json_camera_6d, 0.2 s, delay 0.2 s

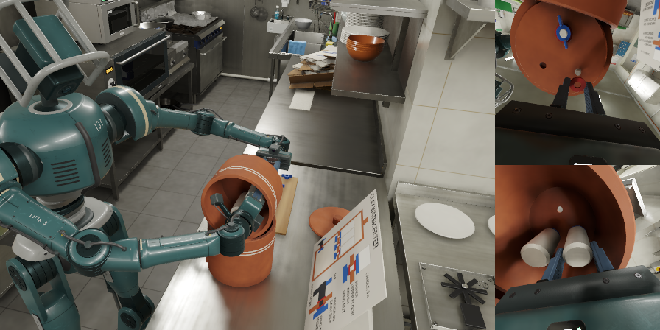R 19 91 1098, 27 -39 88, 48 -74 -47, 48. L 60 18 1224, -27 40 -88, 96 18 -21, 28. Base. Camera 919, 4 -86 -51
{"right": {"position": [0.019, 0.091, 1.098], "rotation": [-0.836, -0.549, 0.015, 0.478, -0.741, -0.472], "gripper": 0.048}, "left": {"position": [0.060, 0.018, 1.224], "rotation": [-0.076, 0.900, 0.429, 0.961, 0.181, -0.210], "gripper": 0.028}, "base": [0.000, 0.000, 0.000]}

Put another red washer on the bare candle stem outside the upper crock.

{"right": {"position": [0.021, 0.088, 1.104], "rotation": [-0.836, -0.548, 0.014, 0.477, -0.740, -0.475], "gripper": 0.039}, "left": {"position": [0.060, 0.018, 1.223], "rotation": [-0.076, 0.900, 0.429, 0.961, 0.181, -0.210], "gripper": 0.000}, "base": [0.000, 0.000, 0.000]}
